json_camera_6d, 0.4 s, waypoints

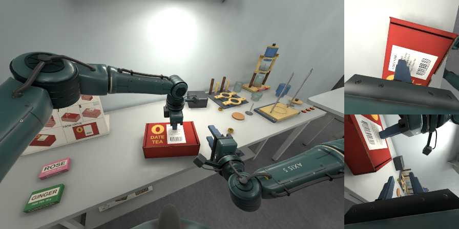R 142 71 461, -9 -48 87, -1 -88 -48, 40. L 11 55 563, -1 71 71, 8 71 -70, 0. Base. Camera 472, 0 -80 -60
{"right": {"position": [0.142, 0.071, 0.461], "rotation": [-0.996, 0.052, -0.071, -0.012, -0.877, -0.480], "gripper": 0.040}, "left": {"position": [0.011, 0.055, 0.563], "rotation": [0.997, -0.053, 0.062, 0.081, 0.706, -0.704], "gripper": 0.000}, "base": [0.000, 0.000, 0.000]}

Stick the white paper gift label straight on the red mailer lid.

{"right": {"position": [0.142, 0.070, 0.459], "rotation": [-0.996, 0.053, -0.069, -0.013, -0.877, -0.481], "gripper": 0.040}, "left": {"position": [0.013, 0.071, 0.542], "rotation": [0.997, -0.049, 0.058, 0.076, 0.711, -0.699], "gripper": 0.000}, "base": [0.000, 0.000, 0.000]}
